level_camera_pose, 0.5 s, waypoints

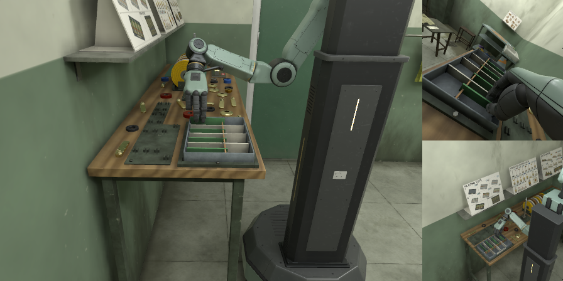R -34 361 960, 0 99 -12, 0 -12 -99, 0, tips 19 46 148, 31 63 150, 8 64 149, -14 52 67. Base. Camera 407, 1 43 90, 100 -2 0
R491590490500599488500488401000t500500500i500500500m500500500r500500500 B500500500

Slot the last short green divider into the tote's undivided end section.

R492593490500599488500488401000t502518494i498492497m500492496
